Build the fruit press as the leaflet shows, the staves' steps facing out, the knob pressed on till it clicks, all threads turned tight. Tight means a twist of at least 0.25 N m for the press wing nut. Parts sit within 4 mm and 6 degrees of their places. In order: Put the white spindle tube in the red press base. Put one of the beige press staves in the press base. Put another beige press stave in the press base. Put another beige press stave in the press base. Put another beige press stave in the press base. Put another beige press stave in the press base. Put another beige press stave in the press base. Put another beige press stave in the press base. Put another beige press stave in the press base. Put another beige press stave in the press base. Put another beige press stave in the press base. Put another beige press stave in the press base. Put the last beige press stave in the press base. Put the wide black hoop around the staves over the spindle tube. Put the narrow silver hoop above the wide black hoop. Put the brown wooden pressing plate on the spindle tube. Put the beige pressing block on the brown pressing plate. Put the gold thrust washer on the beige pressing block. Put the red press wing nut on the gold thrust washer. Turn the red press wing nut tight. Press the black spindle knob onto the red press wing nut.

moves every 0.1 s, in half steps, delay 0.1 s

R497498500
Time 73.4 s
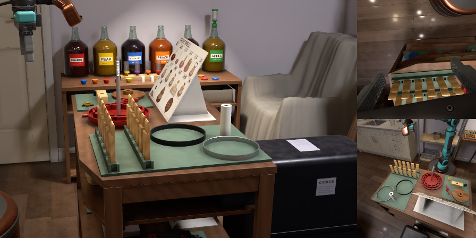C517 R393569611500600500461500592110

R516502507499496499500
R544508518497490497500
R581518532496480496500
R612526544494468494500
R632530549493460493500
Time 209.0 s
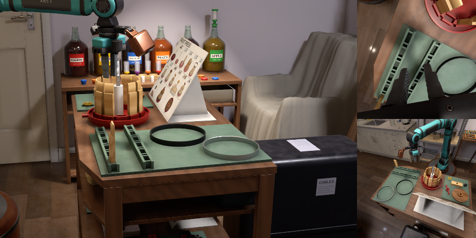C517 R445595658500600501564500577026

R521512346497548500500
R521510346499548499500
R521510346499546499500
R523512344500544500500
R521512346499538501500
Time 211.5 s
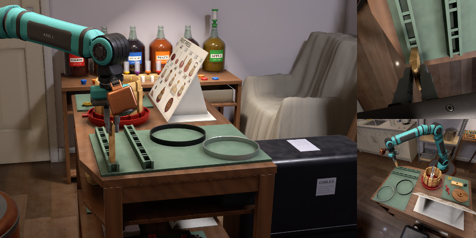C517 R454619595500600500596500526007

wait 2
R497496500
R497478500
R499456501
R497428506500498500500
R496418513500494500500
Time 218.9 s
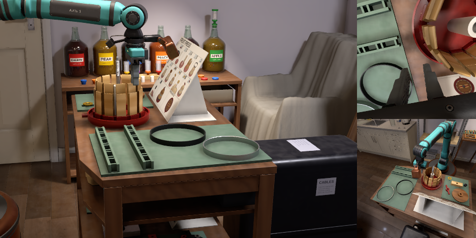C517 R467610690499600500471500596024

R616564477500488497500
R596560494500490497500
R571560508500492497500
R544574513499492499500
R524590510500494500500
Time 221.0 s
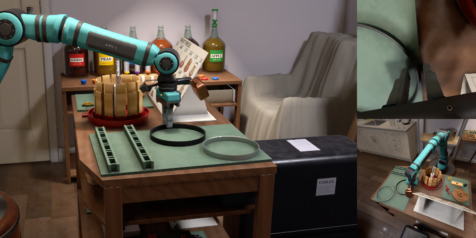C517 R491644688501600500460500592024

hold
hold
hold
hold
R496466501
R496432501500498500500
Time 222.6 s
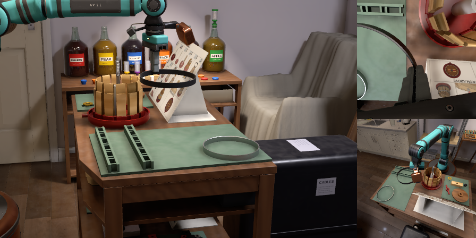C517 R475593700501600499448501586002

R381448585499486499500
R380452586499486499500
R380452586499486499500
R381452588499486499500
R383460586499486499500
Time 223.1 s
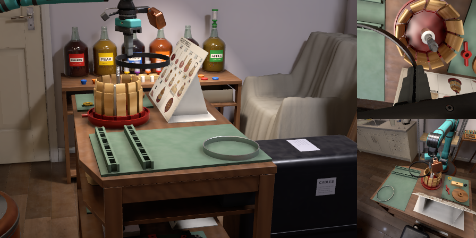C517 R450584718502600499439502579002

R387474582499488499500
R400504572499490499500
R417534561499492499500
R439570544499492499500
R460590528499494499500
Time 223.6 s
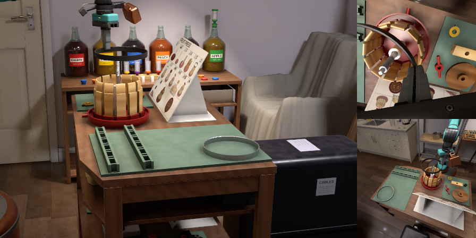C517 R430586733503600498433503574002

R477584514499496499500
R489566506
R496544501499498499500
R499530499
R499524499
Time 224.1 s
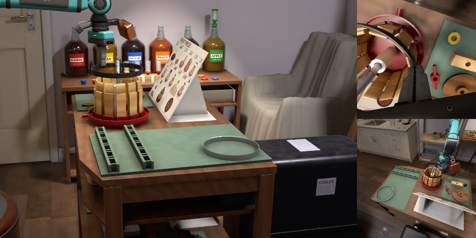C517 R427601735503600498432503573002

R500520500
R499512501
hold
R497498500
hold
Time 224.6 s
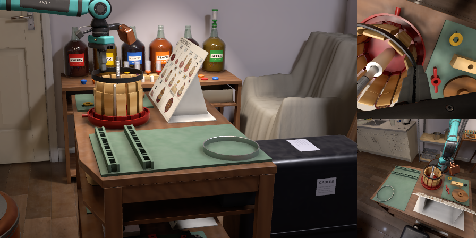C517 R427604735503600498432503573002

hold
R499496499
hold
R500498497
hold
hold
R499496499
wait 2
R499498499497500497500
R499504499
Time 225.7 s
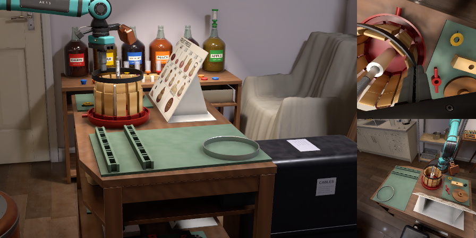C517 R428604735503600498432503573002

R500508500
R499510501
R499510501
R497508500
R499508499
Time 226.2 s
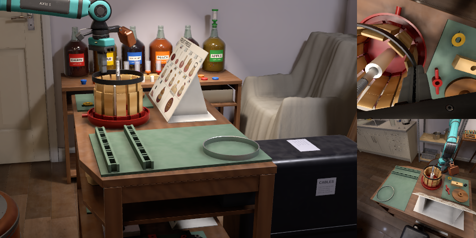C517 R428607735503600497432504573002

R499510499
R499510499
R499510499
R499510499
R497510500
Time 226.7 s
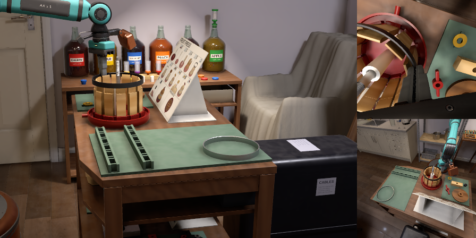C517 R428610735503600497432504573002

R497510500
R497510500
R499510499
R500510500
R500510500
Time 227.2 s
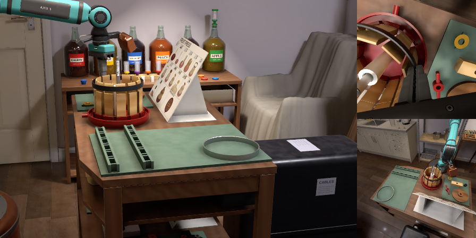C517 R428613735503600497432504573002

R497510500
R497508500
hold
hold
R499496499
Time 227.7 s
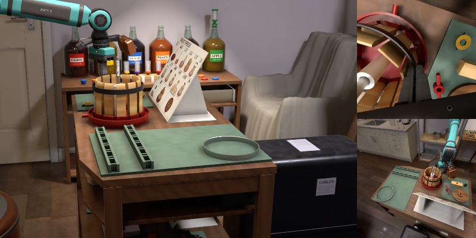C517 R428615735503600497432504573002

hold
hold
R499498499500500500510
R499498499500500500507
hold
hold
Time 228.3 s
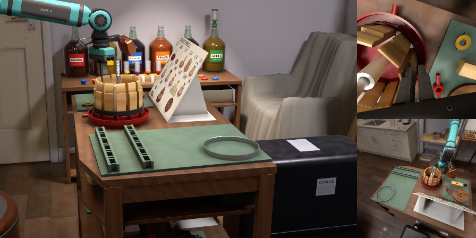C517 R428615735503600497432504573007

R499486501
R497464500
R500438500
R503420497
R516422493
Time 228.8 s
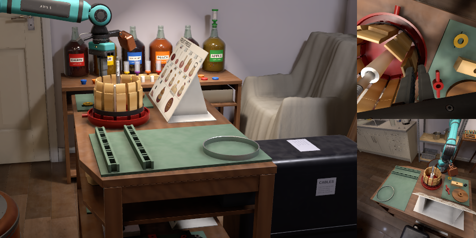C517 R428607735503600497432504573007

R540442483
R569470470500498500500
R600492453
R622506435500496500517
R629510422500496500500
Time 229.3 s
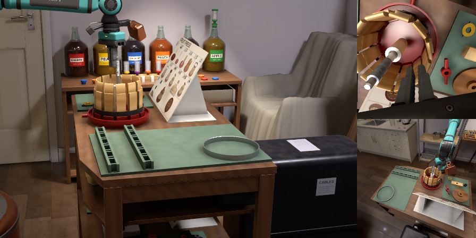C517 R444600728503600497431504572014

R629512411500494500500
R622512404500494500500
R616512395500494500500
R610512390500494500500
R603512383500494500500
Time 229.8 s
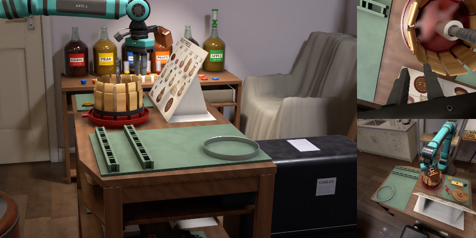C517 R470603707502600498428503569024

R599512378500494500500
R592512374500494500500
R590512373500492500500
R588512373500492500500
R588514373499494501500
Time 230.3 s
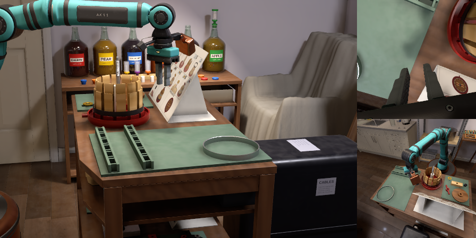C517 R491606680502600499424502565024

R589522377499494501500
R592536383499494501500
R592558397500494500500
R592582414500496500500
R586600436500496500500
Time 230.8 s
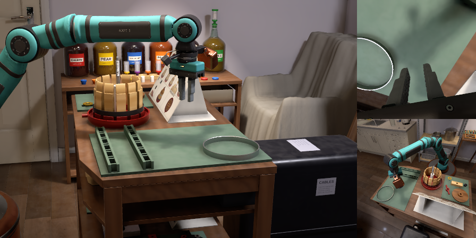C517 R511616655501600500421501562024

R579612458500496500500
R566606476500496500500
R548586486
R530556493
R514526497
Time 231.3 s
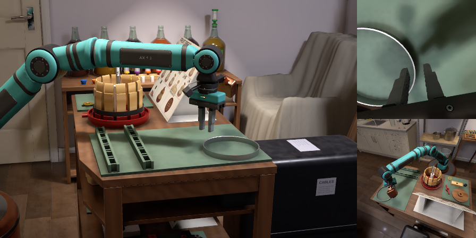C517 R525637649500600500420500560024

hold
hold
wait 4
R497496503
hold
hold
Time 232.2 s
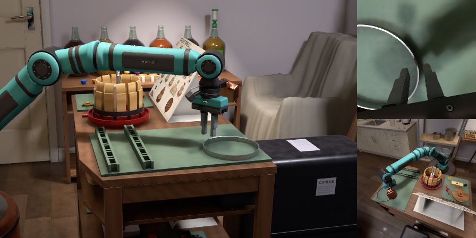C517 R526638649500600500420500560024

hold
R496502501
R494510500
R494518500
R494520500
R494520500
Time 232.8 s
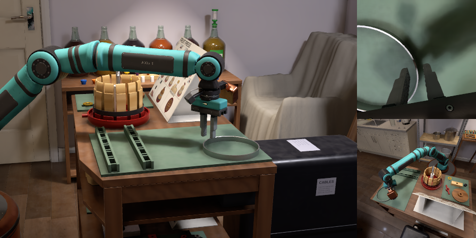C517 R525641649500600500420500560024

R497514500
R497508500
hold
hold
R497496500500500500476
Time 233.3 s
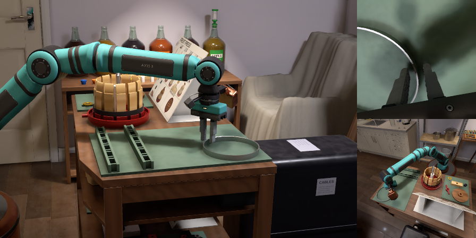C517 R525644649500600500420500560024

hold
hold
hold
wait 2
R497464503
R496428504
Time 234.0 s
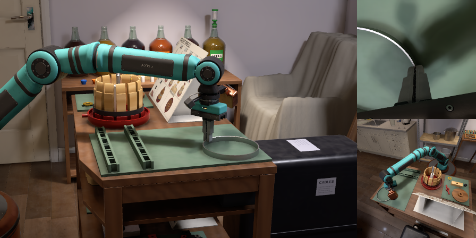C517 R525644649500600500420500560002

R489386508499496499500
R476360516499494499500
R455356531499494499500
R432366548499492499500
R410390565497492497500
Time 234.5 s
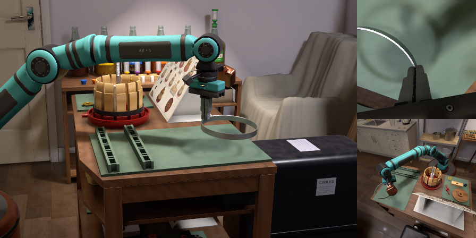C517 R521620652500600500418500558002

R394412578497490497500
R383432584500490497500
R377444586500490497500
R376448588500490497500
R377448589499490499500
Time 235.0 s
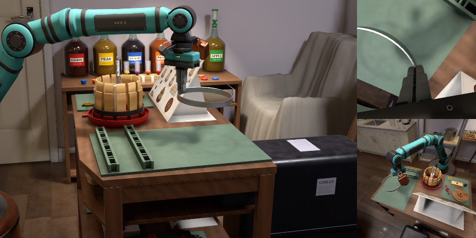C517 R498604669501600499414501552002

R377448589499488499500
R377450589499488499500
R376448588500488497500
R376448588500488497500
R374448589500488497500
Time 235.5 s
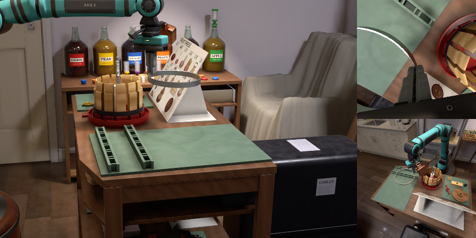C517 R472594688502600499410502544002

R376450591499490499500
R376450591499490499500
R377450589500490500500
R376454588501490499500
R378462588501490499500
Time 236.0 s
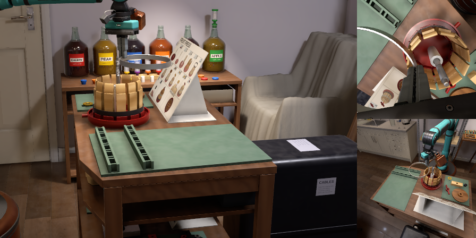C517 R446584707502600498407503536002

R387490582500492497500
R401522571499492499500
R426564554
R451592535501494499500
R473590518501496499500
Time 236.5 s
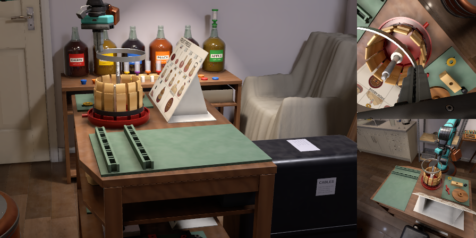C517 R425588723503600498405504531002

R487570507
R494544503
R497530500
R499524499
R499522499
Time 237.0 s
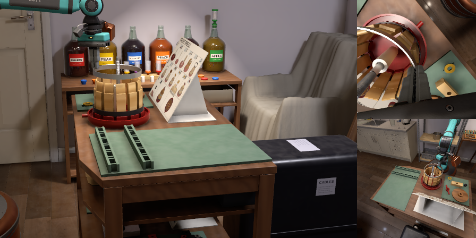C517 R423601724503600499404503529002

hold
hold
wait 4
R499498499500500497500
hold
hold
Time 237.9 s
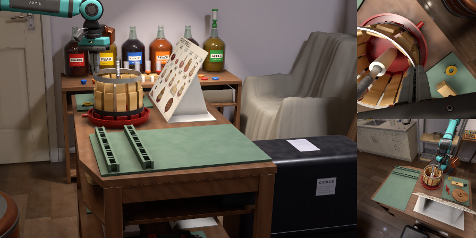C517 R423604724503600499404504529002

hold
hold
R500502500499500496500
R500506500497500494500
R500510500496500493500
R500508500
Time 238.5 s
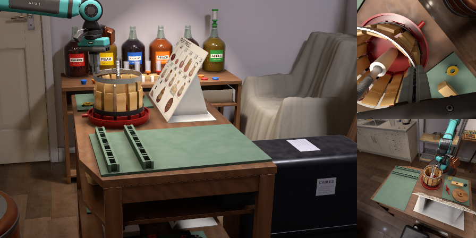C517 R423605724505600498405505529002

R500508500
R499508499
R499508499
hold
hold
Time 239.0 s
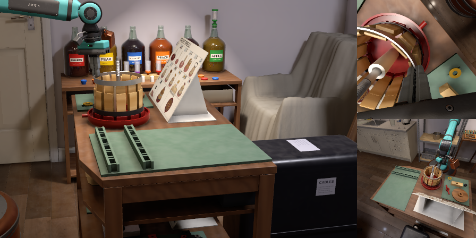C517 R423608724506600497405507529002

hold
R497498500500500500510
R497498500500500500507
R499496501
R499478501
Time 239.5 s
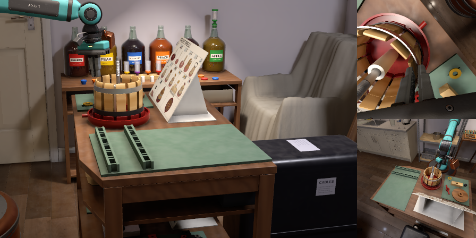C517 R423608724506600497405507529007

R499456504500498500500
R503450517
R509458534500496500500
R517486562501494501500
R526510588500490503540
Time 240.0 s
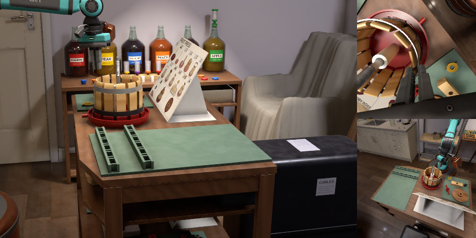C517 R425601729506600498404507527007

R531530610500488503540
R537540624500484503540
R537542630500482503533
R535542631501480504500
R535542631503480503500
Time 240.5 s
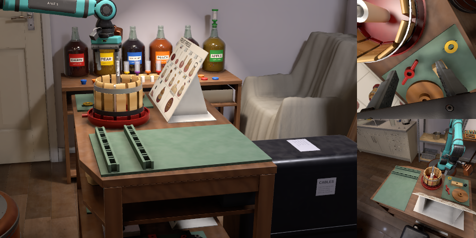C517 R433609755504600498401504516064

R535542631503480503500
R538542631503482503500
R538542631501482504500
R537546624503482503500
R534550616503484503500
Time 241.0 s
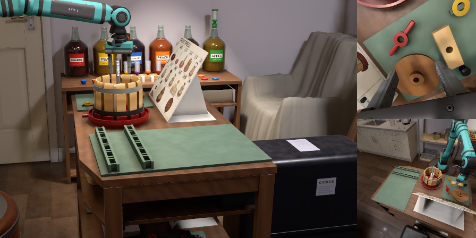C517 R441618783501600499400501502064

R526562590501486501500
R517576565501490501500
R510574535
R504562516
R500540503501498499500
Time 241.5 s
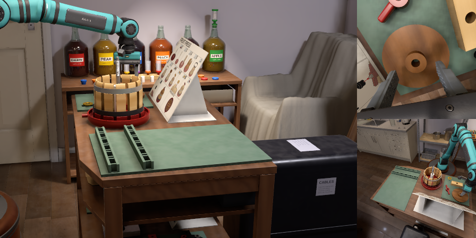C517 R445633797500600499400500495064

hold
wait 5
R500498497
hold
hold
hold
